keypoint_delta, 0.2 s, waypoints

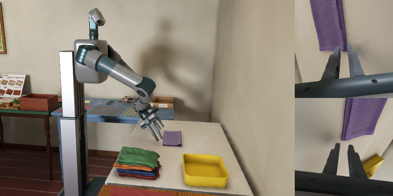R 93 644 1588, 53 73 -43, 78 -62 -9, 21. L 119 646 1831, 60 77 -23, -78 63 8, 18. Base. Camera 1472, 0 22 98, 100 -2 0

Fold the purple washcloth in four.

R514475506480512507484508489 L489471540499501500505495500 B500500500
